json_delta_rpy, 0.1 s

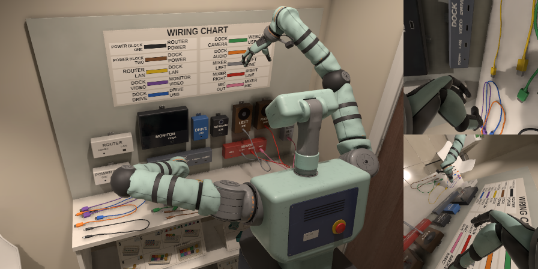R 535 -80 606, 44 -29 -85, 27 94 -19, 81, tips 13 -10 103, 18 89 104, 3 90 105. L 501 396 118, 2 63 -78, -100 2 0, 13, tips 14 -22 91, 14 -58 92, 5 -36 62. Base. Camera -506 530 921, 82 -30 -48, -34 -94 1

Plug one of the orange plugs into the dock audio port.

{"right": {"position": {"x": 0.0, "y": -2.8, "z": -0.2}, "rotation": {"roll": 0.1, "pitch": 0.0, "yaw": 0.0}}, "left": {"position": {"x": 0.0, "y": -2.1, "z": 0.9}}, "base": {"forward": 0.0, "left": 6.2, "turn_left": 0.0}}
